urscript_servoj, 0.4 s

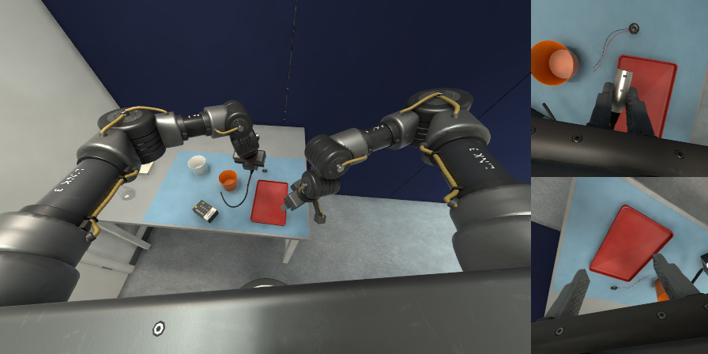R joints 86 23 -109 129 -71 -32 161, 424 -127 1019, 27 15 -95, -51 86 -1, 82. L joints 81 5 -95 78 -73 -23 -34, 595 16 1019, 30 -8 -95, -26 -97 0, 17. Torso joints 901. Base. Camera 124 -4 1588, 59 -4 -81, -6 -100 0
servoj([1.5059, 0.4093, -1.8939, 2.2438, -1.2315, -0.5621, 2.8086]) # right
rq_move(65) # right
servoj([1.4180, 0.0845, -1.6541, 1.3633, -1.2670, -0.3946, -0.6011]) # left
rq_move(214) # left
set_torso([0.901])
set_base([0.000, 0.000, 0.0000])

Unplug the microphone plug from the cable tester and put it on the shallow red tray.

servoj([1.5061, 0.4083, -1.8937, 2.2425, -1.2322, -0.5613, 2.8086]) # right
servoj([1.4180, 0.0878, -1.6538, 1.3664, -1.2663, -0.3948, -0.6011]) # left
rq_move(255) # left
set_base([0.000, 0.000, -0.2101])
